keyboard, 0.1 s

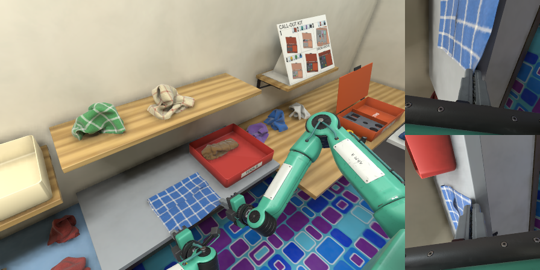R 76 752 537, -51 49 70, 29 87 -40, 2. L -103 753 406, -51 51 69, 30 86 -41, 2. Base. Camera 1605, 0 61 79, 100 1 0

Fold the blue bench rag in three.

R> f1 x2 L> f1
